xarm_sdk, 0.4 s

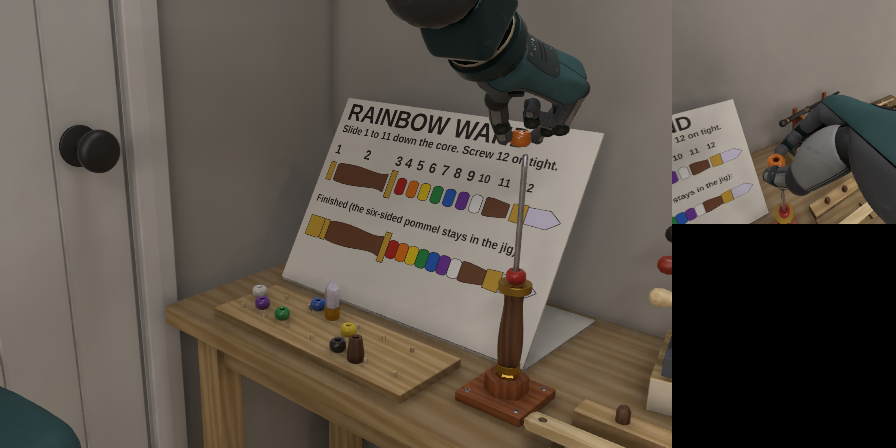R 605 -261 298, 63 22 -74, 33 -94 0, 7, tips 15 31 125, 15 62 126, 6 44 67. Camera -128 -325 434, 90 32 -31, 33 -94 0
arm.set_servo_cartesian([604.9, -261.1, 298.0, -179.7, -42.0, 19.0])
arm.set_gripper_position(62)
arm.move_thumb(15.1, 31.0, 124.5)
arm.move_index(15.2, 62.0, 125.9)
arm.move_middle(6.3, 44.1, 67.4)

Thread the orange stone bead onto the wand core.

arm.set_servo_cartesian([603.2, -267.6, 296.5, -179.8, -41.7, 18.7])
arm.set_gripper_position(0)
arm.move_thumb(15.3, 36.8, 123.3)
arm.move_index(15.7, 56.9, 124.6)
arm.move_middle(6.2, 44.0, 67.6)
